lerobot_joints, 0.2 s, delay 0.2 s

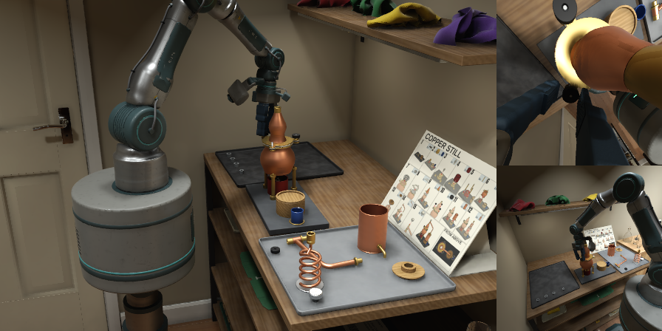R joints -28 27 106 -1 57 -100, 458 226 229, -14 -10 -99, -77 -62 17, 34. Torso joints 272. Base. Camera -52 -1567 825, 23 90 -36, 97 -26 -2
{"j1.pos": -28.3, "j2.pos": 27.2, "j3.pos": 105.6, "j4.pos": -1.2, "j5.pos": 56.9, "j6.pos": -99.5, "grip.pos": 38, "t1.pos": 272.0, "forward.pos": 0.0, "left.pos": 0.0, "turn_left.pos": 0.0}

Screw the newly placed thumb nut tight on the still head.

{"j1.pos": -30.0, "j2.pos": 26.5, "j3.pos": 106.8, "j4.pos": -7.4, "j5.pos": 54.5, "j6.pos": -126.8, "grip.pos": 38, "t1.pos": 272.0, "forward.pos": 0.0, "left.pos": -0.2, "turn_left.pos": 0.0}
